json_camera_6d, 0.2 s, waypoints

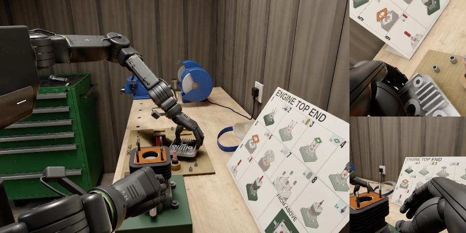R -62 130 477, -2 31 95, 85 -49 18, 11, tips 13 27 105, 18 51 105, 3 51 105, -10 52 102, -23 53 92. L 47 100 890, 4 94 35, -96 -7 28, 52, tips 14 -9 105, 17 -73 106, 3 -74 105, -11 -74 102, -23 -69 92. Base. Camera 462, -4 -94 -35
{"right": {"position": [-0.062, 0.130, 0.477], "rotation": [-0.519, -0.815, 0.256, 0.854, -0.488, 0.179], "gripper": 0.011, "thumb": [0.013, 0.027, 0.105], "index": [0.018, 0.051, 0.105], "middle": [0.003, 0.051, 0.105], "ring": [-0.010, 0.052, 0.102], "little": [-0.023, 0.053, 0.092]}, "left": {"position": [0.047, 0.100, 0.890], "rotation": [-0.291, 0.342, -0.893, -0.956, -0.069, 0.285], "gripper": 0.052, "thumb": [0.014, -0.009, 0.105], "index": [0.017, -0.073, 0.106], "middle": [0.003, -0.074, 0.105], "ring": [-0.011, -0.074, 0.102], "little": [-0.023, -0.069, 0.092]}, "base": [0.000, 0.000, 0.000]}

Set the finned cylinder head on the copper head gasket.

{"right": {"position": [-0.063, 0.130, 0.476], "rotation": [-0.512, -0.819, 0.258, 0.858, -0.482, 0.176], "gripper": 0.011, "thumb": [0.013, 0.027, 0.105], "index": [0.018, 0.051, 0.106], "middle": [0.003, 0.051, 0.105], "ring": [-0.010, 0.051, 0.102], "little": [-0.023, 0.053, 0.092]}, "left": {"position": [0.044, 0.061, 0.873], "rotation": [-0.292, 0.342, -0.893, -0.956, -0.069, 0.286], "gripper": 0.037, "thumb": [0.014, -0.039, 0.098], "index": [0.017, -0.057, 0.104], "middle": [0.003, -0.063, 0.104], "ring": [-0.011, -0.069, 0.102], "little": [-0.023, -0.069, 0.092]}, "base": [0.000, 0.000, 0.000]}
